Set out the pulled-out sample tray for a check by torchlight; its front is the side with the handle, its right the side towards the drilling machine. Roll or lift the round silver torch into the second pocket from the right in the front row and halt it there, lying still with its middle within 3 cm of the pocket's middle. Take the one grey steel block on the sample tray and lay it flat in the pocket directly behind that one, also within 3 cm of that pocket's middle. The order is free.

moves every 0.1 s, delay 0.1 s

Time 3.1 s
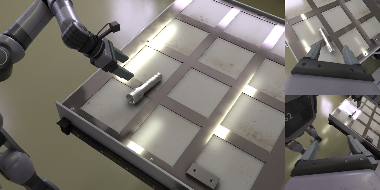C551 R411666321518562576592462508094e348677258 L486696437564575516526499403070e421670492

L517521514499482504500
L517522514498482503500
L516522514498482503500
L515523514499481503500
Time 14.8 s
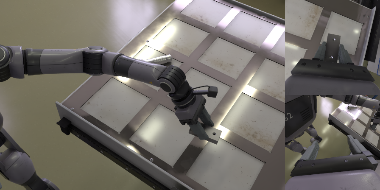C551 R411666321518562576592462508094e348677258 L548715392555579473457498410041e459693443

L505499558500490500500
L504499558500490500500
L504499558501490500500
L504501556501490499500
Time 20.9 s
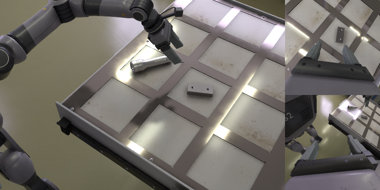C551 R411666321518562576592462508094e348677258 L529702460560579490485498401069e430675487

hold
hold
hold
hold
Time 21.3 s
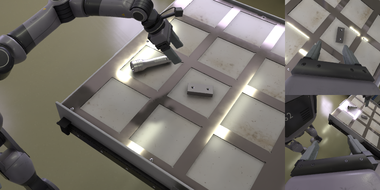C551 R411666321518562576592462508094e348677258 L529702460560579490485498401069e430675487

done
